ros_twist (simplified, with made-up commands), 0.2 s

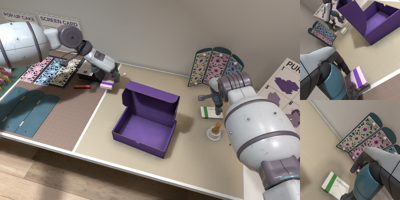R 837 -468 76, 6 -21 -98, 97 24 1, 45, tips 21 13 153, 21 103 155, 9 54 93. L 844 16 73, 21 1 -98, -7 100 0, 30, tips 21 -23 153, 22 -93 154, 9 -54 84. Base. Camera 236 -320 745, 62 14 -77, 26 -97 3

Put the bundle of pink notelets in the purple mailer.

right_twist: {linear: {x: 0.000, y: 0.000, z: 0.000}, angular: {x: 0.00, y: 0.00, z: 0.00}}
right_gripper: {position: 0.045}
right_thumb: {thumb_x: 0.000, thumb_y: 0.000, thumb_z: 0.000}
right_index: {index_x: 0.000, index_y: 0.000, index_z: 0.000}
right_middle: {middle_x: 0.000, middle_y: 0.000, middle_z: 0.000}
left_twist: {linear: {x: -0.001, y: -0.001, z: 0.008}, angular: {x: 0.00, y: 0.00, z: 0.00}}
left_gripper: {position: 0.015}
left_thumb: {thumb_x: 0.000, thumb_y: 0.000, thumb_z: 0.000}
left_index: {index_x: 0.000, index_y: 0.000, index_z: 0.000}
left_middle: {middle_x: 0.000, middle_y: 0.000, middle_z: -0.013}
cmd_vel: {linear: {x: 0.000, y: 0.000}, angular: {z: 0.00}}
